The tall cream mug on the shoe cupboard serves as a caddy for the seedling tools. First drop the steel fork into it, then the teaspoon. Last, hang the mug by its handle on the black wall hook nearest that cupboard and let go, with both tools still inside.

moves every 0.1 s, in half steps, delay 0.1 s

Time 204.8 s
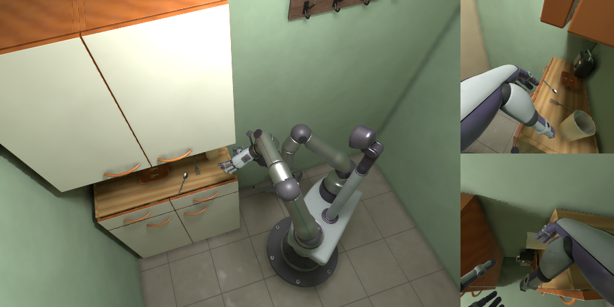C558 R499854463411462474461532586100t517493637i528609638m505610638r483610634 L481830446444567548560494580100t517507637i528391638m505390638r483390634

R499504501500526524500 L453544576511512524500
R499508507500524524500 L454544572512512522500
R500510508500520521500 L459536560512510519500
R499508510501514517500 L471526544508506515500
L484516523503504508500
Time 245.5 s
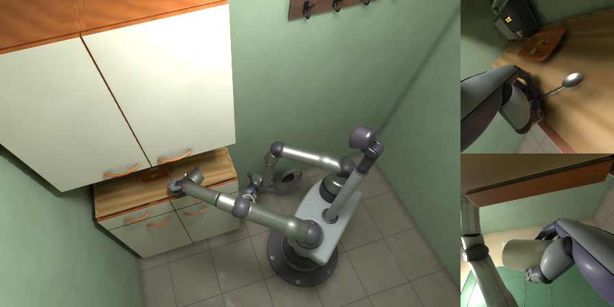C558 R510896411520430431419528448064t517513637i526594638m505593638r485587634 L414882423500600500598500482000t517460613i524441613m506467589r489472579

Ri501487499r499499500 L502500491500490500500
Ri501487499r499499500 L505500486500482500500m500500496r500500496
Ri501487499r499499500 L506500484497476500500
Ri501487500m499492499r499499500 L509500484497474500500
Ri501487500m499492499r499499499 L509500484500474500500
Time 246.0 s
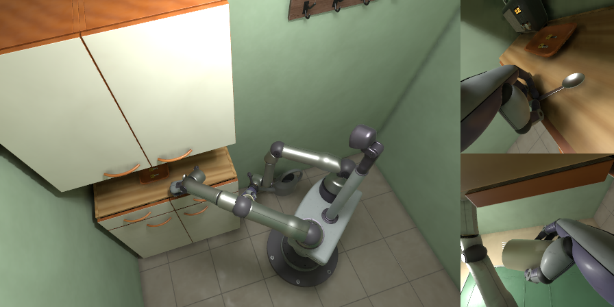C558 R510896411520430431419528448064t517513637i526594638m505593638r485587634 L415882420500600500600500496000t517460613i524441614m505468583r489472573

Ri501487500m499492499r499499499 L509502481500474500500
Ri501487499r499498500 L510502482499474499500
Ri501487499r499498500 L512502484497474500500
Ri501487499r499498500 L511502485497474500500
Ri501487499r499498500 L509502487499478499500
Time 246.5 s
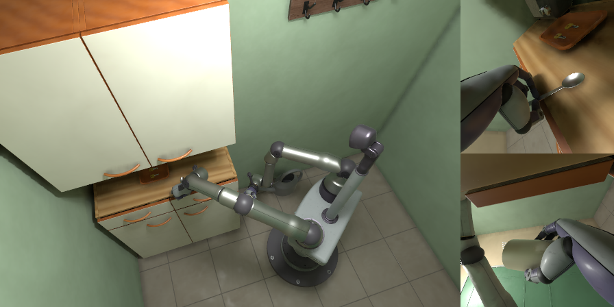C558 R510896411520430431419528448064t517513637i526594638m505593638r485587634 L418882415499600499598501521000t517460613i524441614m505468583r489472573

Ri501487499r499499500 L507500490499484499500
Ri501487499r499499500 L504500496
Ri501487499r499499500 L503500500500498500500
Ri501487499r499498500 L500500500
Ri501487499r499498500
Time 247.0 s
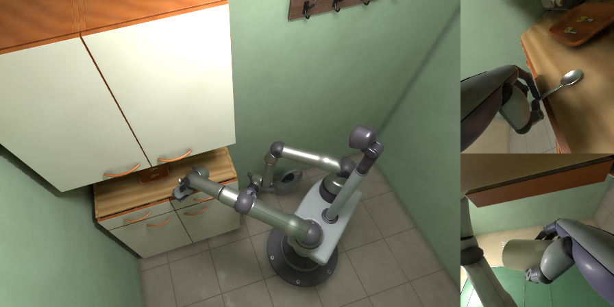C558 R510896411520430431419528448064t517513637i526594638m506593638r485587634 L419882413500600499595500531000t517459612i524440614m506468583r489472573

Ri501487500m499492499r499498500 Lt500499499i500503498m500500499
Ri501487500m499492499r499499500 Lt500499500i500501500
Ri501487500m499492499r499499500 Lt500501500i500499500m500500501
Ri501487499r499499500 Lt500502500i500498500m500500501
Ri501487499r499499500 Lt500503500i500497500
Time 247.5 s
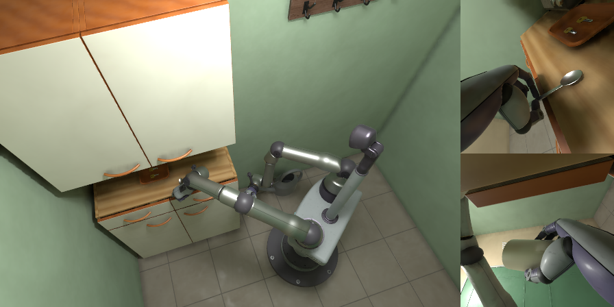C558 R510896411520430431419528448064t517513637i526594638m505593638r485587634 L419882413500600499595500530000t517460612i524440614m505468583r489472573

Ri501487499r499498500 Lt500503500i500497500
Ri501487499r499498500 Lt500506500i501494500m500500502r500500503
Ri501487499r499499500 Lt500505501i501494500m500498508r500499509
Ri501487499r499499500 Lm500497510r500498510
Ri501487499r499499500 Lt500501500m500497510r500498510
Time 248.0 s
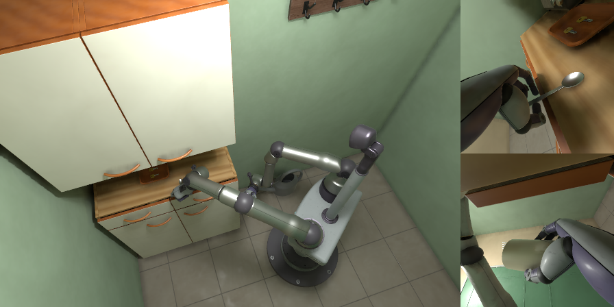C558 R510896411520430431419528448064t517513637i526594638m505593638r485587634 L419882413500600499595500530000t517466613i525433614m506467588r489472578

Ri501487499r499499500 Lm500497508r500498507
Ri501487500m499492499r499499500 Lr500499505
Ri501487500m499492499r499499500 L500498500m500499503
Ri501487500m499492499r499498500 L500486500
Ri501487499r499498500 L501470501
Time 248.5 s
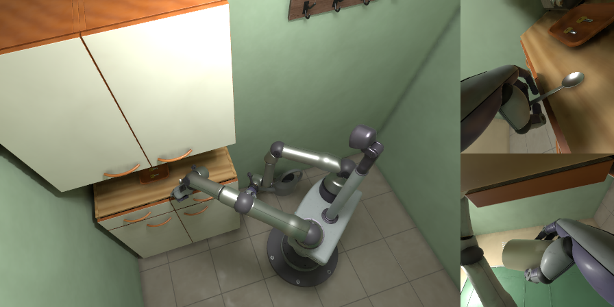C558 R510896411520430431419528448064t517513637i526594638m506593638r485588634 L419882413500600499595500530003t517467613i525431615m506464598r489470588

Ri501487499r499498500 L501456501
Ri501487499r499499500 L500452500
Ri501487499r499499500 L501468499
Ri501487499r499499500 L500488500
Ri501487499r499499500
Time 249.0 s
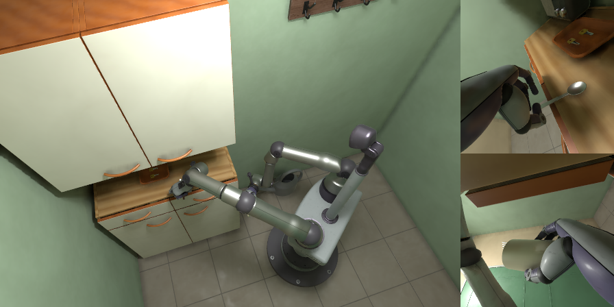C558 R510896411520430431419528448064t517513637i526594638m506593638r485587634 L419872413500600499595500530003t517467613i525431615m505464598r489470588

Ri501487499r499499500
Ri501487499r499499500
Ri501487499r499499499 Lt501503506i500495508m500497505
Ri501487500m499492499r499499499 Lt504514518i501481521m500487517
Ri501487500m499492499r499498500 Lt501529523i503464523m500461534
Ri501487500m499492499r499498500 Lt497538517i503460513m500431534
Ri501487499r499498500 Lt496530507m500437522
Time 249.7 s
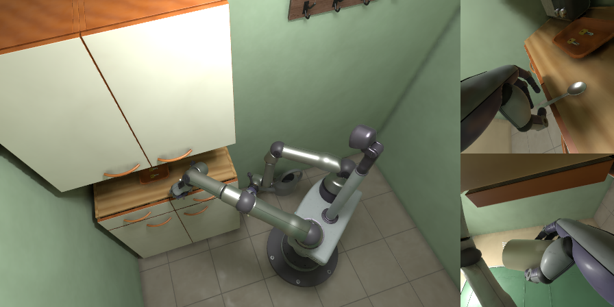C558 R510896411520430431419528448064t517513637i526594638m506593638r485587633 L419872413500600499595500530032t520480630i526413635m505450617r489470588

Ri501487499r499499500 Lt499517500m500459506
Ri501487499r499499500 Lt500507498m500483499
Ri501487499r499499500 Li500499500
Rt503521497i501487499r499498500
Ri501487499r499498500
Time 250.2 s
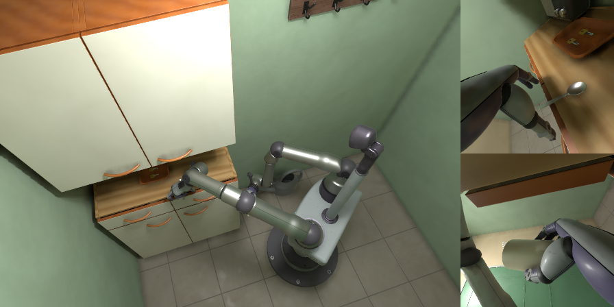C558 R510896411520430431419528448064t517513637i526594638m505593638r485587634 L419872413500600499595500530106t517511636i528385637m505385638r489470588

Ri501487499r499499500 Lt500494501i500503501m500502500
Rt502521497i501487499r499499500 Lt500488501i499509501m500508500
Ri501487499r499500500 L501500499500502500500t500484501i499511500m500512500
Ri501487499r499499500 Lt499487500i499511500m500512500
Ri501487500m499492499r499499500 L500502500500502500500t499488500i499510499m500512500
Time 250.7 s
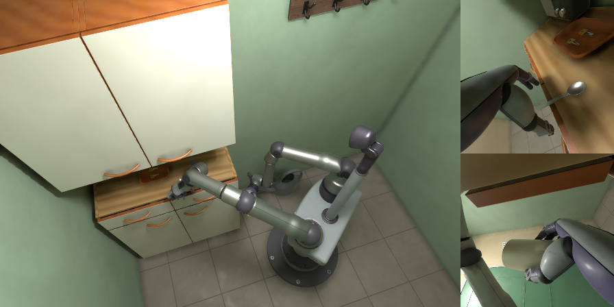C558 R510896411520430431419528448064t517513637i526594638m506593638r485587634 L419872413500600499595500530092t517501637i528393638m505392638r489470588

Ri501487500r499499500 Lt500487500i499512500m500512500
Ri501487500r499499500 L500502500500502500500t500484500i499512500m500512500
Rt501521497i501487499r499499500 Lt500487500i499512500m500512500
Ri501487499r499499500 L501500499500502500500t500490500i499512500m500512500
Ri501487499r499499500 L500502500500504500500t500492500i499512500m500512500
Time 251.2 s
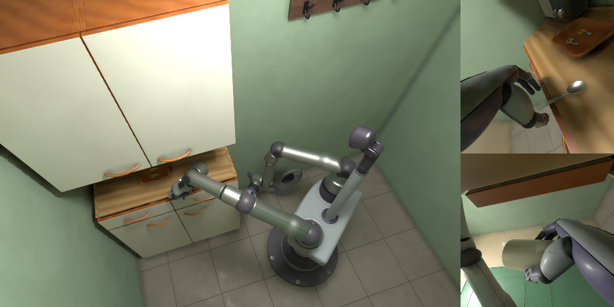C558 R510896411520430431419528448064t517513637i526594638m506593638r485587634 L419872413500600499596500528053t516480637i526411638m506410638r489470588

Ri501487499r499499500 Lt500492500i499512500m500512500
Ri501487499r499498500 Lt500491500i499512500m500512500
Ri501487499r499498500 L501500499500502500500t500498499i500502499m500502499
Ri501487499r499499500 Lt500501500i500501500m500501500
Ri501487499r499499500 L499502499500502500500t500501500i500501500m500500501
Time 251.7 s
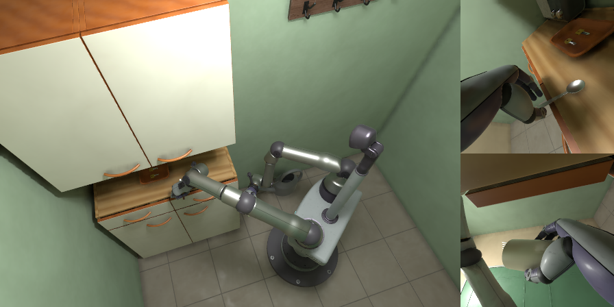C558 R510896411520430431419528448064t517513637i526594638m506593638r485587634 L419873413500600499597500526024t516469637i524428638m506428638r489470588

Ri501487499m499492498r499499500 Lt500497500i500504500m500504500r500500499
Ri501487500r499499500 L500502500500502500500t500499500i500501500m500501500r500500501
Ri501487500m499492499r499499500 Lt500499500i500501500m500501500
Ri501487500m499492499r499499500 L501500499501502501500t500496499i500502499m500503499r500500499
Ri501487499m499491499r499499500 Lt500501500i500499500m500501500r500499500
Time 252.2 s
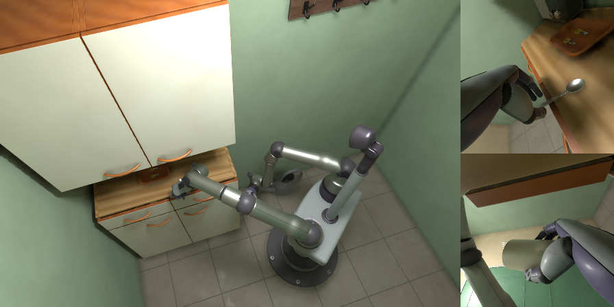C558 R510896411520430431419528448064t517513637i526594638m506594638r485587634 L419873413500600499597500525024t516469637i524428638m505428638r489470588

Ri501487499m499491499r499499500 L500500500500502500500t500497499i500502499m500502499r500500499
Ri501487499m499491499r499499500 L500502500t500495499i500502500m500502499r500501495
Ri501487500m499491499r499499500 L500500500501502499500
Ri501487500r499499500 L500500500501504499500r500501495
Ri501487500r499499500 Lt500504501i500498501m500498501r500499504
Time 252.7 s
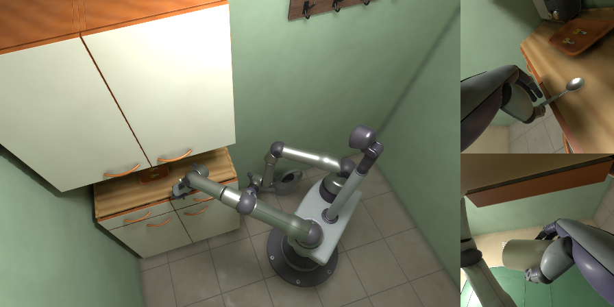C558 R510896411520430431419528448064t517513637i526594638m506594638r485587634 L419873413500600500597500523016t517464635i524431637m505432637r489470584

Ri501487499m499491499r499498500 L500502500500502500500t500501500i500499500m500500501r500499504
Ri501487499m499491499r499498500 Lt500504501i500499500m500499501r500499505
Ri501487499m499491499r499499500 L501506499
Ri501487499r498499500 L501514499t500502501
Ri501487500m499492499r498499500 L500516500m500499500
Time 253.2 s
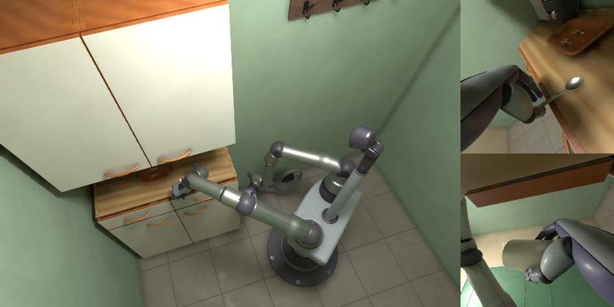C558 R510896411520430431419528448064t517513637i526594638m505593638r485587634 L419874413500600500598500521019t517466636i524430637m506431638r489470587

Ri501487500m499492499r498499500 L499514501
Ri501487500m499492499r498499500 L500512500
Ri501487499m499491499r498499500 L500510500
Ri501487499m499491499r498499500
Ri501487499m499491499r498499500
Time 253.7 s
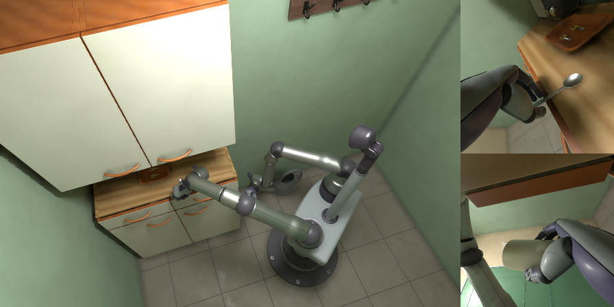C558 R510896411520430431419528448064t517513637i526594638m506594638r485588634 L419877413500600500598500521020t516467637i524430637m506430638r489470588

Ri501487499r498499500
Ri501487499r498499500
Ri501487499r498499500 Lt500498500m500501500
Ri501487500m499492499r498499500 Lt500495500i500503500m500505500
Ri501487500m499492499r498499500
Ri501487500m499492499r498499500 Lt500495500i500503500m500505500
Rt502521497i501487499r498498500 Lt500496500i500503500m500505500
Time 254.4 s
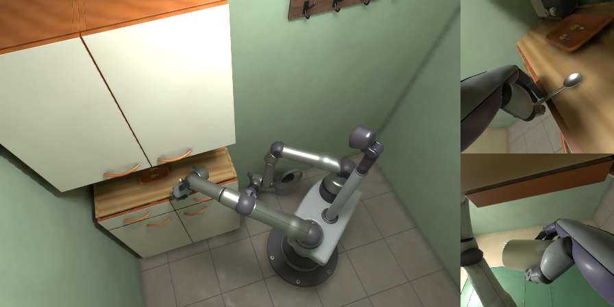C558 R510896411520430431419528448064t517513637i526594638m505594638r485588634 L419878413500600500598500521012t517463637i524433637m506434638r489470588

Ri501487499m499491499r498498499 Lt500496500i500503500m500505500
Ri501487499m499491499r498498500 Lt500501500i500503500m500500501
Ri501487499r498499500 Lt500501500i500504501m500499500
Ri501487499r498499500 Lt500497499i500499500m500502499
Ri501487499r498499500 Lt500492498i500501499m500505498r500501497
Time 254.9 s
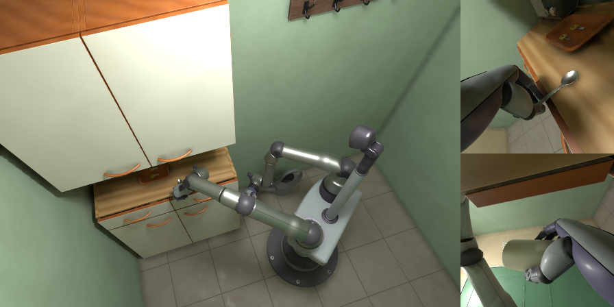C558 R510896411520430431419528448064t517513637i526594638m506593638r485587634 L419877413500600500598500521009t517462637i523437638m505437638r489470588

Ri501487500m499492499r498499500 Lt501490497i500502498r500502495
Ri501487500m499492499r498499500
Ri501487500m499492499r498498500 Lm500504498r500501495
Ri501487499r498498500 Lt500493498m500505498r500501495
Ri501487499m499491499r498498500 Lr500501495
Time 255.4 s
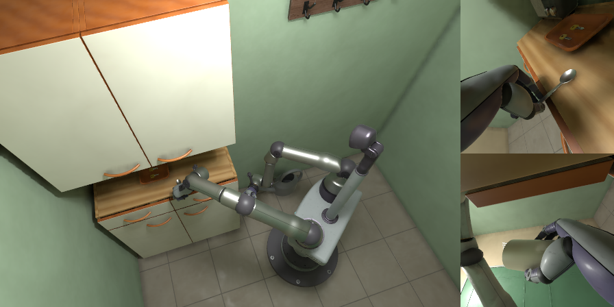C558 R510896411520430431419528448064t517513637i526594638m505594638r485587634 L419878413500600500598500521006t517459636i524435637m506438638r489471582

Ri501487499m499491499r498499500 Lr500501495
Ri501487499r498499500 L500494500r500501495
Ri501487499r498499500 L500484500r500501495
Ri501487499r498499500 L500472500r500500495
Ri501487500m499492499r498499500 L500466500
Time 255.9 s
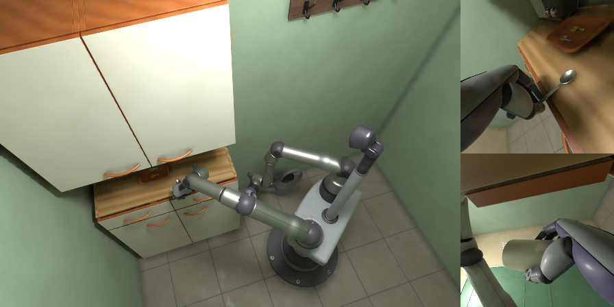C558 R510896411520430431419528448064t517513637i526594638m505593638r485587634 L419875413500600500598500521006t517459637i524435637m505438638r489473574

Ri501487500m499492499r498499500 L500468500
Ri501487500m499492499r498499500 L500474500
Ri501487499r498499500 L500484500
Ri501487499m499491499r498499500
Ri501487499m499491499r498499500
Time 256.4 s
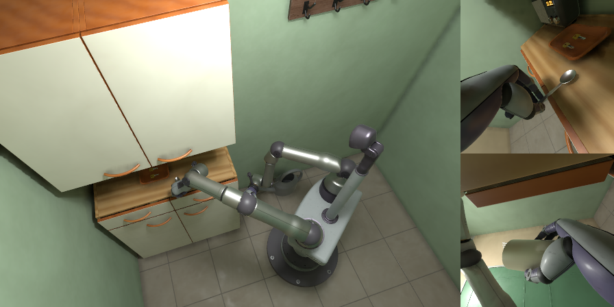C558 R510896411520430431419528448064t517513637i526594638m506594638r485587634 L419869413500600500598500521006t517459637i524435637m506438638r489473571

Rt503521497i501487499r498499500
Ri501487499r498499500 L501500499500502500500
R497502497500504500500i502487499r498499500 L515490495496504502500
R496508496500510500500i502487500m499492499r498499500 L535474491492506500500
R494512492501516501500i502487500m499492499r498499500 L560464484484512499500
R490514491501520501500i502487500m499492499r498499500 L578464476476516500500
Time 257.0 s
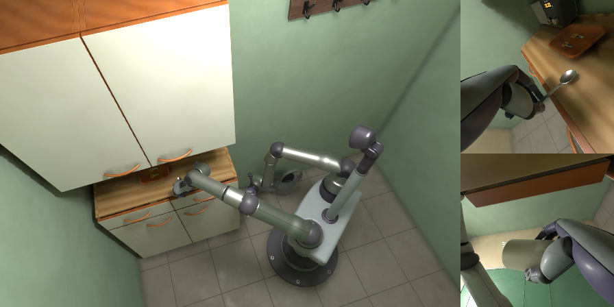C558 R509897410518430431418528451064t517513637i526594638m505593638r485587634 L423866412500600497598501518006t517459637i524435637m505438638r489473571

R490516491501522501500t502521497i502487499r498499500 L589466476473518500500
R490518491501522501500i502487499r498499500 L590474478472518499500
R491518489501522501500t501521497i502487499r498499500 L588482480473516497500t499493498r500500499
R492516490503522500500i502487499r498499500 L586486486470516497500
R494514492503518500500i502487500m499492499r498499500 L580490489470516497500
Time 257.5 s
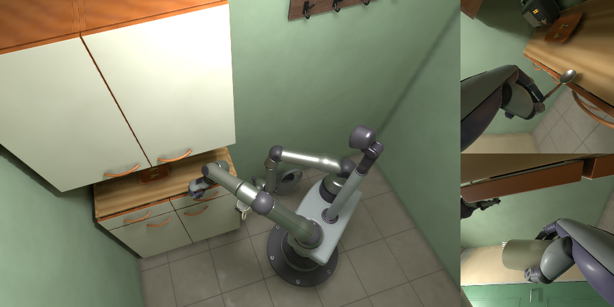C558 R506902408504432427409527469064t517513637i526594638m506593638r485587634 L446858405497596474600503502006t517459637i524435637m506438638r489473571

R494510495501514501500i502487500m499491499r498499500 L579494490470516497500
R497504497500508500500i502487500m499491499r498498500 L577496492470516497500
Ri502487499r498498500 L578496495470516497500
Ri502487499r498498500 L578498495471516496500
Ri502487499r498499500 L575498498471516496500
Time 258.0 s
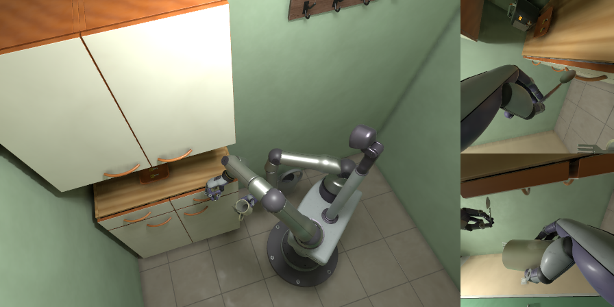C558 R504905407496433426406528480064t517513637i526594638m506594638r485587634 L467856401492586449599500485006t517459637i524436637m505438638r489473571

Ri502487499r498499500 L574496502470516497500
Ri502487499r498499500 L570494504470514497500
Ri502487499r498499500 L567496504469512496500
Ri502487500m499491499r498499500 L561498504469512496500
Ri502487500m499491499r498499500 L557500500467512497500
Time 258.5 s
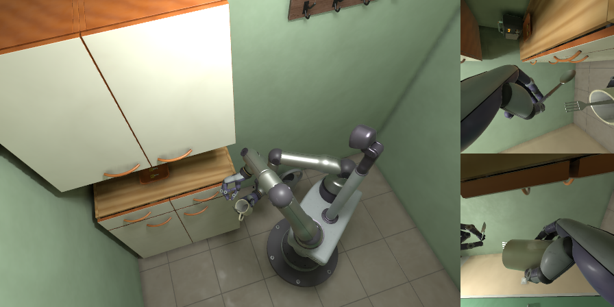C558 R504905407496433426406528479064t517513637i526594638m505594638r485587634 L486854400485569429596492472006t517459637i524436637m506438638r489473571

Ri502487500m499491499r498499500 L548504495469510499500
Ri502487499r498499500 L533512487469508499500
Ri502487499r498498500 L523518478469506499500
Ri502487499r498498499 L513520477473504500500
Ri502487499r498499500 L506516481482504500500
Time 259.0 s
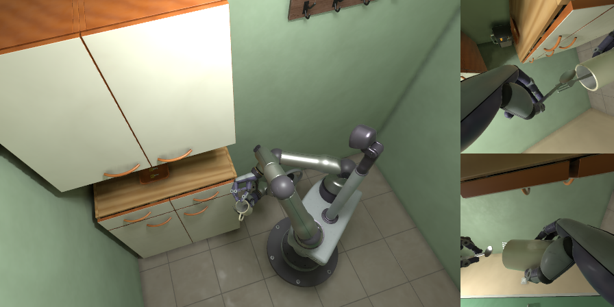C558 R504905407496433426406528479064t517513637i526594638m506594638r485588634 L497855397478546414593482467006t517459637i524436637m506438638r489473571

Ri502487499r498499500 L502508489490502499500
Ri502487500m499491499r498499500
Ri502487500m499491499r498498500
Ri502487500m499491499r498498500 L500502500500500500500
Ri502487499m499491498r498498500
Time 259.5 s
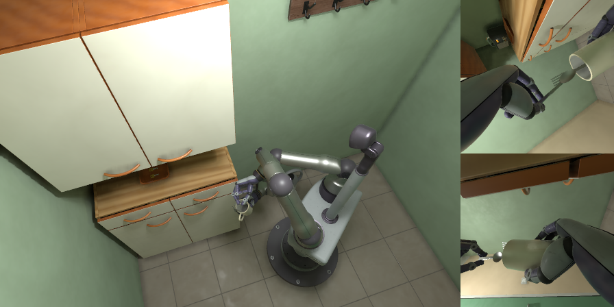C558 R504905407496433426406528479064t517513637i526594638m506594638r485588634 L498857394476538411592479467006t517459637i524436637m505438638r489473571

Ri502487499m499491498r498499500 L496512499
Ri502487499r498499500 L493526499
Ri502487499m499492499r498499500 L500544506
Ri502487499m499492499r498499500 L515558516
R500500500i502487499m499492499r498499500 L521562522
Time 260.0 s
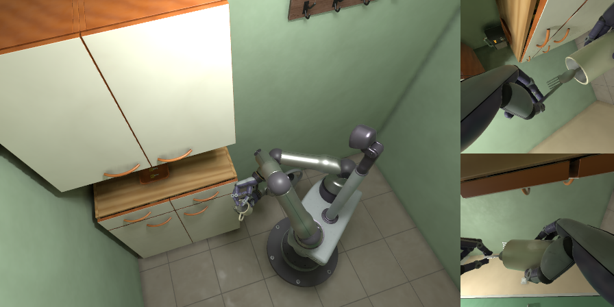C558 R504905407496433426406528479064t517513637i526594638m506593638r485587634 L497862394476538410592479467006t517459637i524436637m506438638r489473571

Ri502487500m499491499r498499500 L521556519
Ri502487500m499491499r498499500 L516544515
Ri502487500m499491499r498499500 L512534511
Rt502521497i502487499m499491499r498498500 L509526508
Ri502487499m499491499r498498500 L509518505
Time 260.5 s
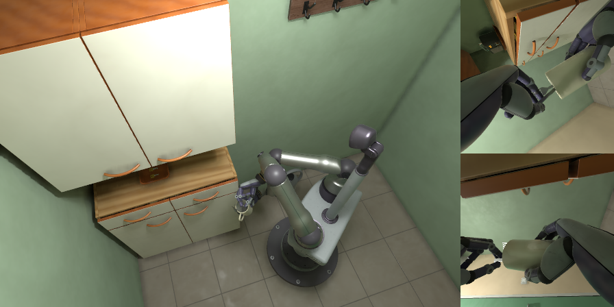C558 R504905407496433426406528479064t517513637i526594638m505594638r485587634 L502876399476538410592479467006t517459637i524436637m506438638r489473571

Ri502487499m499491499r498499500 L504510504
Ri502487500m499491499r498499500 L501504501
Ri502487500m499491499r498499500
Ri502487500m499491499r498499500
Ri502487499m499491499r498499500 Lt499494498i500502499
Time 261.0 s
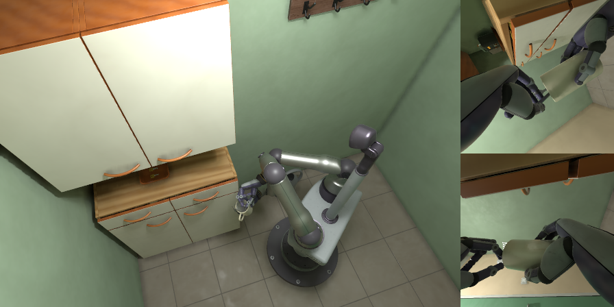C558 R504905407496433426406528479064t517513637i526594638m505594638r485587634 L503879400476538411592479467006t517459637i524436637m506438638r489473571

Ri502487499m499491499r498499500 Lt499498499i500501500m500502499
Ri502487499m499491499r498498500 Lt500501500i500499500m500499500
Ri502487500m499491499r498498500 Lt500501500i500499500
Ri502487500m499491499r498499500 Lt500501500i500498500m500498500
Ri502487500m499491499r498499500 Lt500502500i500497500m500497500
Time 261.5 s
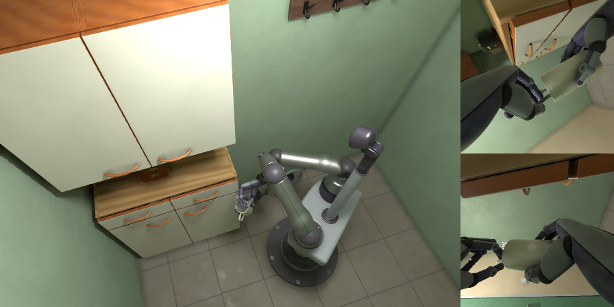C558 R504905407496433426406528479064t517513637i526594638m505594638r485587634 L503879400476538411592479467009t517461637i524434637m506437638r489473571

Ri502487499m499491499r498499500 Lt500505500i500495500m500495500r500500501
Ri502487499m499491499r498499500 Lt500507500i501494500m500492500r500499509
Ri502487499m499491499r498499500 Li500496500r500499510
Ri502487500m499491499r498499500 Li500499500r500497512
Ri502487500m499491499r498499500 Lr500498509
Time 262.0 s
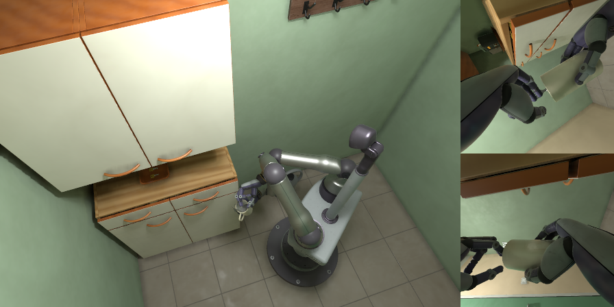C558 R504905407496433426406528479064t517513637i526594638m506594638r485587634 L503879400476538411592479467023t517468637i524428637m506429638r489472579

Ri502487500m499491499r498498500 Lr500498507
Ri502487499m499491499r498498500
Ri502487499m499491499r498498500
Ri502487499m499491499r498499500 Lr500500501
Ri502487499r498499500
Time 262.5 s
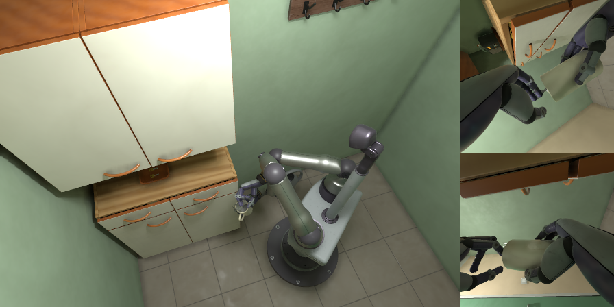C558 R504905407496433426406528479064t517513637i526594638m506594638r485587634 L503879400476538411592479467023t517468637i524429637m506428638r489469587

Ri502487500m499491499r498499500 L502486513
Ri502487500m499491499r498499500 L507468528500502503500
Rt503521498i502487500m499491499r498499500 L507442522501500501500
R500496500i502487499m499491499r498499500 L501420501501496499500
R506478497503506503500i502487499m499491499r498499500 L496410478506494497500
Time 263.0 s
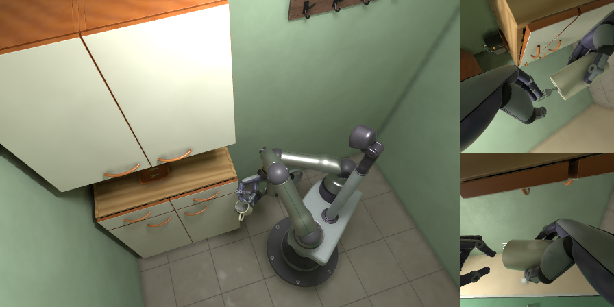C558 R504905407496433426406528479064t517513637i526594638m505594638r485587634 L504869403476538411592480467023t517468637i524429637m506428638r489470588

R514456496507514504500t502521497i502487499m499492499r498499500 L491410462507492498500
R518432500513522504500i502487499m499492499r498499500 L490408451508490500500
R517414508516526503500i502487499m499492499r498499500 L490410448510492498500
R515406511517528505500i502487499m499492499r498499500 L493410445510492498500
R512408514517530505500i502487499r498499500 L493412445508492500500
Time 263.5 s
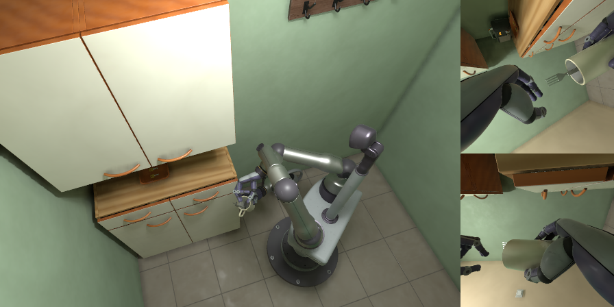C558 R507889407484441421404527499064t517513637i526594638m506594638r485587634 L502845392483546413594481472023t517468637i524429637m505428638r489470588

R508410521516530506500i502487499r498499500 L494412444508494500500
R504414525516530506500i502487500m499492499r498499500 L496414442508494500500
R500418530516530506500i502487500m499492499r498499500 L497428449508494500500
R497424533516532506500i502487500m499492499r498499500 L498446460506496500500
R494430540514532505500i502487499m499492499r498499500 L499468477503498500500
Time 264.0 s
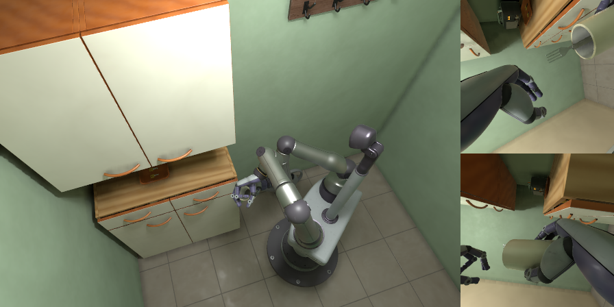C558 R508867414463455419407521531064t517513637i526594638m505594638r485587634 L501823378489554417595482475023t517468637i524429637m505428638r489470588

R494438543512532505500i502487499m499491499r498499500 L500488492
R492446547512534505500i502487499m499492499r498499500
R492454547510534504500i502487499r498499500
R494460551509534502500i502487499r498499500
R496464553509536502500i502487499r498499500
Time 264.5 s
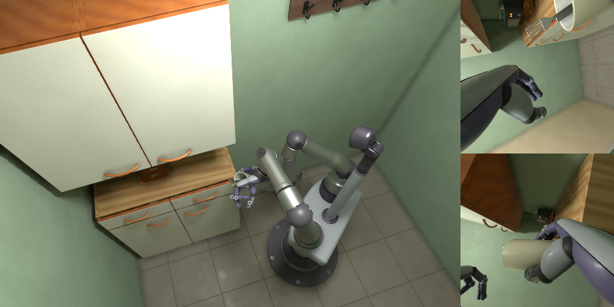C558 R505853427440463429421512560064t517513637i526594638m506594638r485587634 L501821376489554417595482476023t517468637i524429637m506428638r489470588

R500466554509536502500i502487500m499492499r498499500
R504468555509534502500i502487500m499492499r498499500
R509470559509536502500i502487500m499492499r498499500
R513472557506536503500i502487499m499492499r498499500
R518470557506536503500i502487499m499492499r498499500
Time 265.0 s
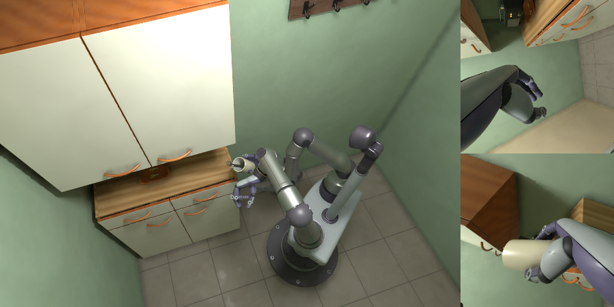C558 R506845443420468449445505583064t517513637i526594638m506594638r485587634 L501821376489554417595482476023t517468637i524429637m505428638r489470588

R520470558509536502500i502487499m499492499r498499500
R524466560509534505500i502487499m499492499r498499500
R527462560509534505500i502487499r498499500
R530456557509534505500i502487499r498499500
R531446555510534507500i502488500m499492499r498499500
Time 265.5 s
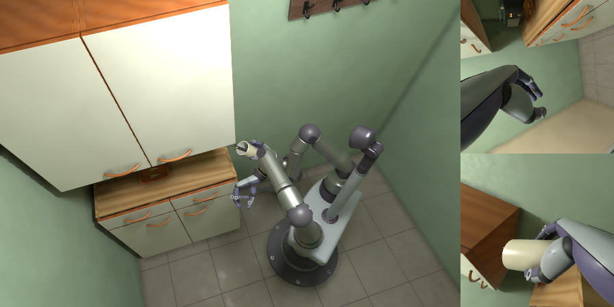C558 R512836460409469474474496597064t517513637i526594638m506593638r485587634 L501821376489554417595482476023t517468637i524429637m505428638r489470588

R528436552510534507500i502488500m499492499r498499500
R525428550512532508500i502488500m499492499r498499500
R516448530507522507500i502487499m499492499r498499500
Ri502487499m499492499r498499500
Ri502487499m499492499r498499500
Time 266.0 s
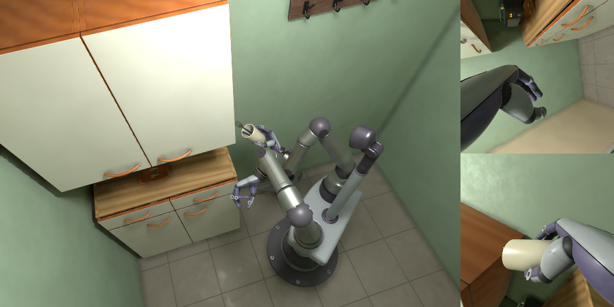C558 R518821473406465496500487599064t517513637i526594638m505593638r485587634 L501821376489554417595482476023t517468637i524429637m506428638r489470588

R500498500501500501500i502488499m499492499r498499500
R500498500i502488500m499492499r498499500
R501498501i502488500m499492499r498499500
R506470514504510504500i502487500m499492499r498499500
R517432532512524508500i502487499m499492499r498499500
